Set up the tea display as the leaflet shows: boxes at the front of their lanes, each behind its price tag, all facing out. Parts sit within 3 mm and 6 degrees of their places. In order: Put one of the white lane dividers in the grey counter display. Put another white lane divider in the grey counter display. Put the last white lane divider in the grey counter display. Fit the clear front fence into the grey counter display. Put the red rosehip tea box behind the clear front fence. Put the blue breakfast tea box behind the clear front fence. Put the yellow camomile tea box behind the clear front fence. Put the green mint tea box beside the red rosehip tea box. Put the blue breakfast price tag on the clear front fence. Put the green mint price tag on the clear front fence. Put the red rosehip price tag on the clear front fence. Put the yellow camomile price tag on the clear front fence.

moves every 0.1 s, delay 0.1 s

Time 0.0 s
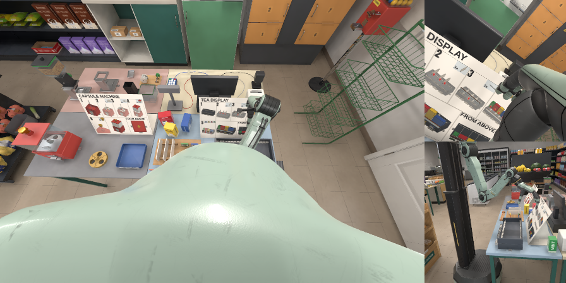C565 R555663367500600500513500599115t519487648i527625649m505626650r484626645e521656277 E507565

hold
E499490
E498466
E496438
E495421
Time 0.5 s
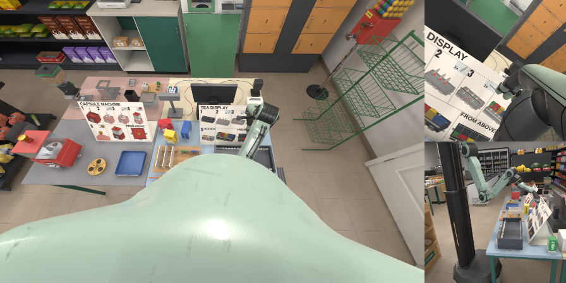C561 R554664366500600500513500599115t519487648i527625649m505626650r484626645e521657276 E507561

E496425
E497450
hold
hold
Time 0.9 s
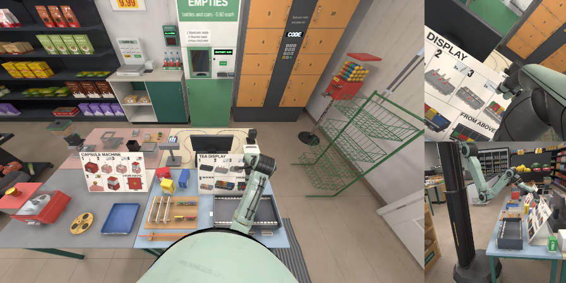C544 R552669363500600500511500599115t519487648i527625649m505626650r484626645e520662271 E506544

hold
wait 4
Rr500498500
Ri502500500m501500500r500477500
Ri503500500m502500500r501439484
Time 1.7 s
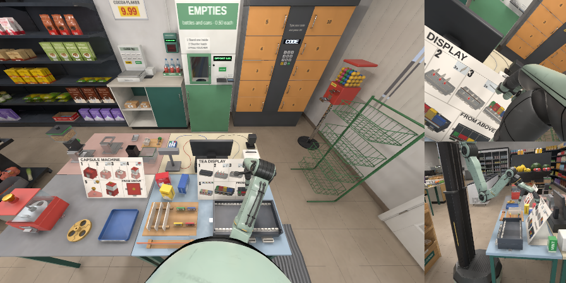C543 R552670363500600500511500599115t519487648i527625649m505626650r484624646e520663271 E506543

Rm503500500r502427449
Rr502450438
Rr502483452
Rr501498484
